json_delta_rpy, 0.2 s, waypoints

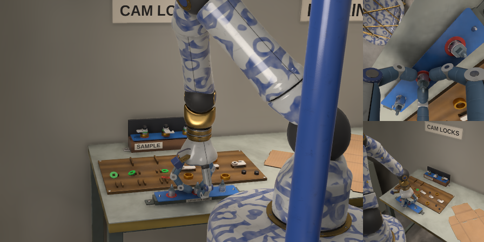R 413 3 8, 2 -3 -100, 99 -17 2, 23, tips 0 -19 133, 17 9 133, -18 9 133. Base. Camera -553 733 621, 77 -54 -33, -56 -83 3

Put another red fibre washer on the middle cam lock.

{"arm": {"grip": 0.20, "thumb": {"thumb_x": 0.0, "thumb_y": -2.2, "thumb_z": 0.0}, "index": {"index_x": 2.5, "index_y": 2.2, "index_z": 0.0}, "middle": {"middle_x": -1.5, "middle_y": 0.8, "middle_z": 0.1}}, "base": {"forward": 0.1, "left": 0.1, "turn_left": 0.0}}
